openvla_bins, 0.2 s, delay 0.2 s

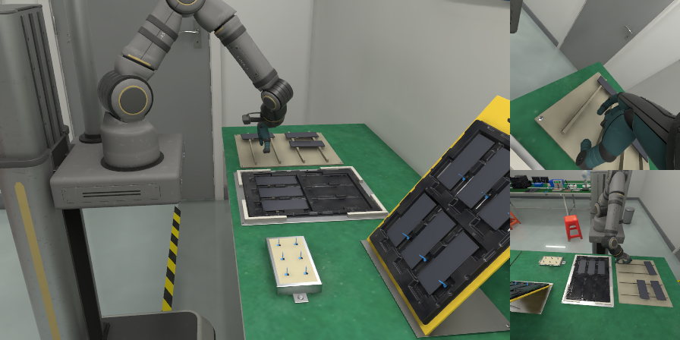R 24 -58 1229, -1 91 41, -15 -41 90, 31, tips 13 9 91, 13 70 92, 6 36 62. Base. Camera 497, 1 -91 -42

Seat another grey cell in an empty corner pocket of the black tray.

122 112 166 129 126 128 99 128 128 128 128 128 128 128 128 128 128 128 128
